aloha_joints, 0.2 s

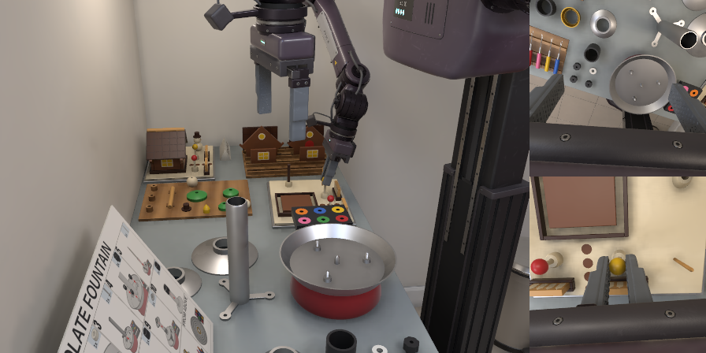R joints 5 78 -97 125 26 -48 88, 150 -278 69, 26 -5 -96, -27 -96 -2, 16. L joints 130 34 -123 106 -73 29 156, 474 170 427, 0 0 -100, 0 -100 0, 110. Torso joints 866. Base. Camera 741 804 665, -32 -84 -43, -93 36 0
[2.275, 0.600, -2.154, 1.843, -1.276, 0.504, 2.719, 1.00, 0.080, 1.359, -1.685, 2.190, 0.451, -0.837, 1.536, 0.14, 0.866, 0.000, 0.000, 0.000]

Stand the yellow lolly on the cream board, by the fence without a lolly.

[2.275, 0.600, -2.154, 1.843, -1.276, 0.504, 2.719, 1.00, 0.079, 1.342, -1.682, 2.166, 0.445, -0.832, 1.543, 0.10, 0.867, 0.000, 0.000, 0.000]
